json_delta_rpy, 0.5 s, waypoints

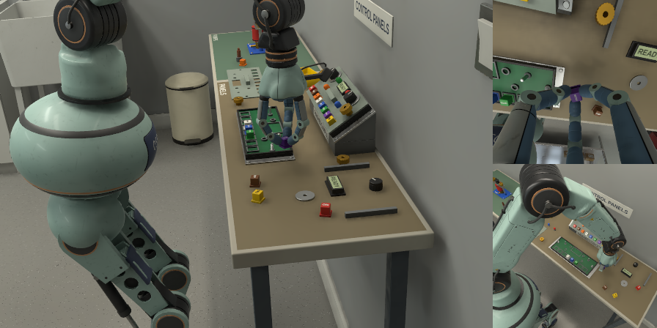R 365 -261 66, 0 -1 -100, -34 -94 1, 15, tips 0 -15 146, 13 8 145, -13 8 146. Base. Camera 231 -1361 542, 4 90 -43, 99 -8 -7

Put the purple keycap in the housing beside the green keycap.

{"arm": {"position": {"x": -49.3, "y": 79.5, "z": 1.4}, "rotation": {"roll": 0.1, "pitch": 0.2, "yaw": 49.4}, "grip": 0.00, "thumb": {"thumb_x": 0.0, "thumb_y": 7.4, "thumb_z": -3.2}, "index": {"index_x": -8.0, "index_y": -5.0, "index_z": -4.0}, "middle": {"middle_x": 8.5, "middle_y": -6.5, "middle_z": -4.9}}, "base": {"forward": -0.1, "left": -0.2, "turn_left": 0.0}}
